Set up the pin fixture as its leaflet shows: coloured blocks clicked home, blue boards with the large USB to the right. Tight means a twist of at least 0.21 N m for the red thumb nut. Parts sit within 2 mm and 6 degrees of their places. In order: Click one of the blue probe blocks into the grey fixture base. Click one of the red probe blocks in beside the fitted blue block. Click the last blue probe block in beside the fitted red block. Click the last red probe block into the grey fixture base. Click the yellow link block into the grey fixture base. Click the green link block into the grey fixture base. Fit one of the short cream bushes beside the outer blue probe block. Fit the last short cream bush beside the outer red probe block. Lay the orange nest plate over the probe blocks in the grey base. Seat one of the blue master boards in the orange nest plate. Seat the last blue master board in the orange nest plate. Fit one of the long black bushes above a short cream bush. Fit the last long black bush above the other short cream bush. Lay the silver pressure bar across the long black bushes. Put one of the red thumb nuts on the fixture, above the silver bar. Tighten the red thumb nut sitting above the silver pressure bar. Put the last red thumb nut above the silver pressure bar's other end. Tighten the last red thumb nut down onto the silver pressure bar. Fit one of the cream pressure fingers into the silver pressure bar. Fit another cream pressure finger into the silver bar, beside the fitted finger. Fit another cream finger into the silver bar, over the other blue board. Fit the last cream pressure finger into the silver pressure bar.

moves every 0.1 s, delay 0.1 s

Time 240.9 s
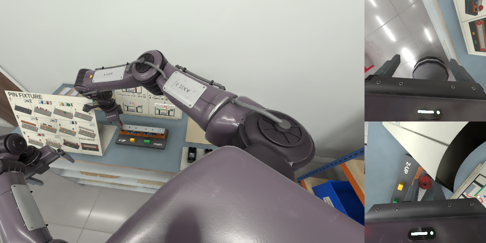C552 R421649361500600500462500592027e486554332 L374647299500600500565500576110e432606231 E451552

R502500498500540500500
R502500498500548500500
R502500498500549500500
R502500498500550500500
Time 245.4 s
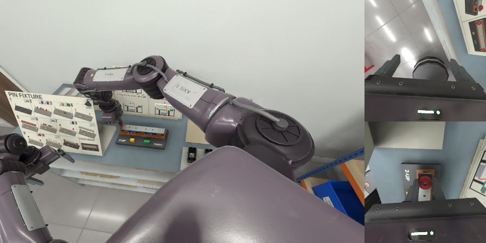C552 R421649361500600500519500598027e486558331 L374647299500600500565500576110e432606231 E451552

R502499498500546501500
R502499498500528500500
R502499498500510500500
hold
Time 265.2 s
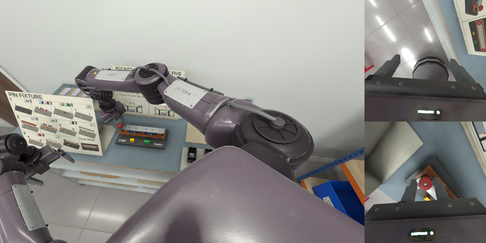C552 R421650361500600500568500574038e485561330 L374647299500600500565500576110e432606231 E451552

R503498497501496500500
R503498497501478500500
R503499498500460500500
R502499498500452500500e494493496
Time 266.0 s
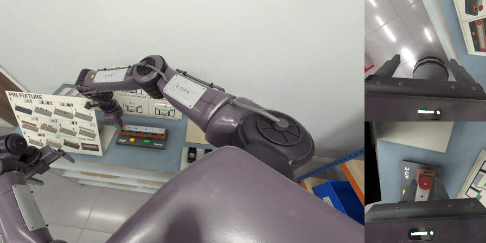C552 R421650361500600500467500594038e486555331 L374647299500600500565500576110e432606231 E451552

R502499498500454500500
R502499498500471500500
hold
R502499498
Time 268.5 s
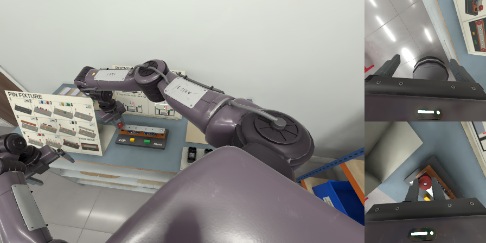C552 R421650361500600500567500574027e486559331 L375647299500600500565500576110e432606231 E451552

R502499498500500500511
hold
hold
hold
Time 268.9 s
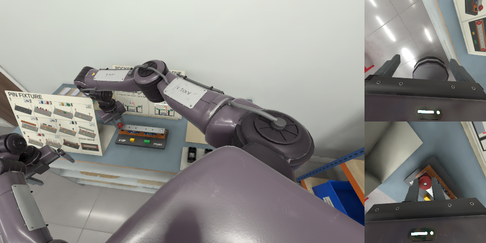C552 R421650361501600500567500574027e485559331 L374647299500600500565500576110e432606231 E451552

hold
hold
R502499498500496500500
R502499498500479500500
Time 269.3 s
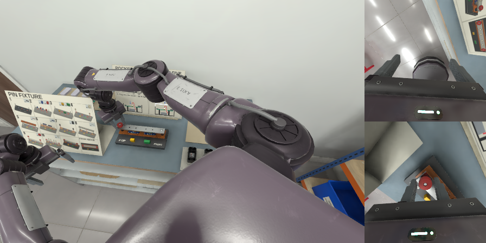C552 R421650361500600500567500574038e485559331 L374647299500600500565500576110e432606231 E451552

R503498497500460501500
R503498497500451500500
R503499499500450500500
R502499498500451500500
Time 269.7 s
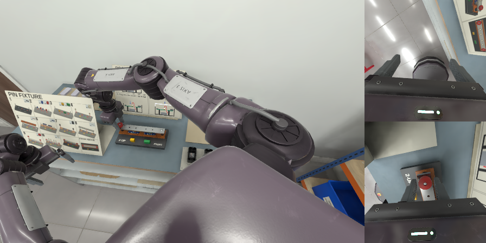C552 R421650360500600500513500599038e486557331 L374647299500600500565500576110e432606231 E451552

R502499499501451500500
R502499498500450500500
R502499498500454500500
R502499498500472500500
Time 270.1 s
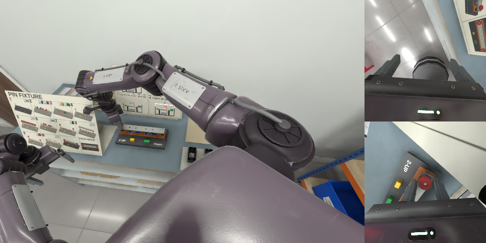C552 R421650361500600500442500582038e485554331 L374647299500600500565500576110e432606231 E451552

R502499498500490500500
hold
R502499499500500500462
hold
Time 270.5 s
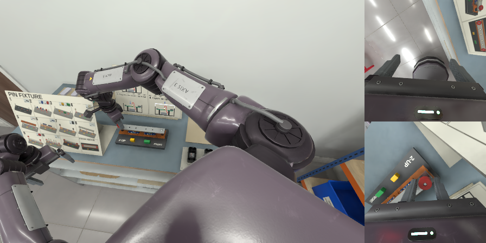C552 R421650361500600500429500570038e485552331 L374647299500600500565500576110e432606231 E451552

hold
hold
R502499498
hold
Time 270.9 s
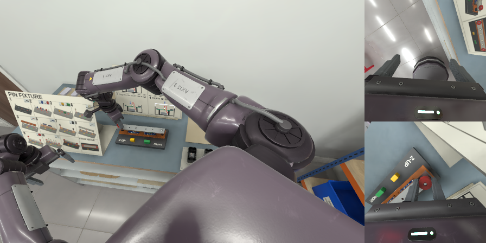C552 R421650361500600500429500571027e485553331 L374647299500600500565500576110e432606231 E451552

R502499498500504500500
R502499498500522501500
R502499498501540500500
R502499498501548500500
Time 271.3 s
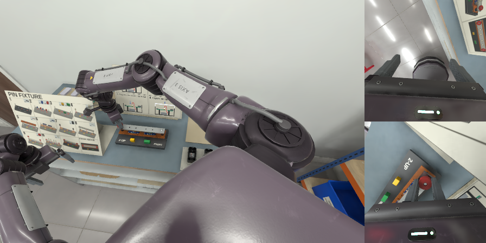C552 R421650360500600500455500589027e486554331 L374647299500600500565500576110e432606231 E451552

R502499498500550500500
R502499498500550500500
R502499498500549501500
R502499498500550500500
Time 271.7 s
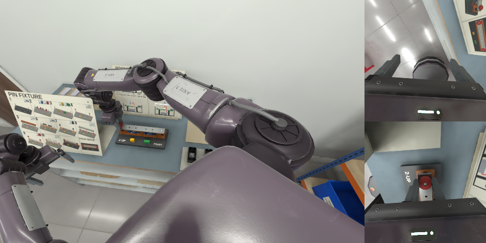C552 R421650361500600500528500596027e486559331 L375647299500600500565500576110e432606231 E451552

R502499498500547500500e494505493
R502499498501528500500
R502499498500509500500
hold
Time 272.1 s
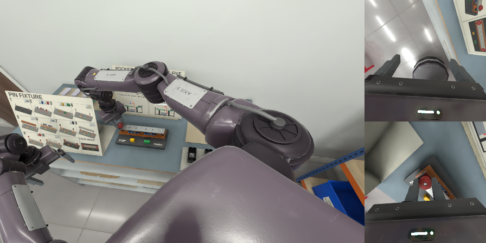C552 R421650361500600500567500575027e485560330 L374647299500600500565500576110e432606231 E451552

hold
R502499498501500500511
hold
hold
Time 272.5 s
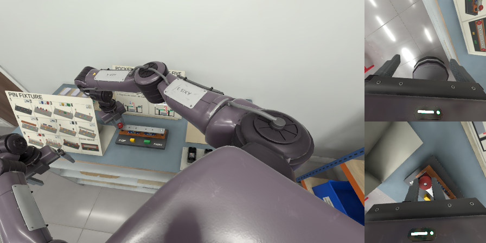C552 R421650361500600500567500574027e485560330 L374647299500600500565500576110e431606231 E451552

R502499498500500500500
R502499498500496500500
R503499497500479500500
R503499497500460500500
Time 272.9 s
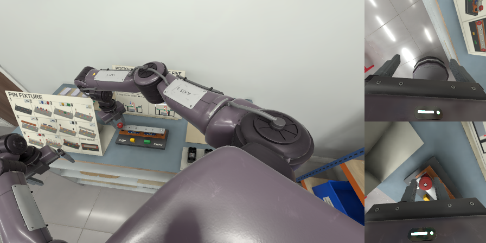C552 R421650361500600500562500578038e485560330 L374647299500600500565500576110e432606231 E451552

R503499499500452500500
R503499498500451500500
R502498498500450500500
R503499498500450500500
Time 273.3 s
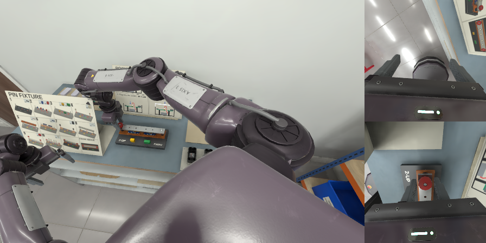C552 R421650361500600500495500600038e485557331 L374647299500600500565500576110e432606231 E451552

R502499498500450501500
R502499498500454500500e496491496
R502499499501472500500 Le496496502
R502498499501490500500
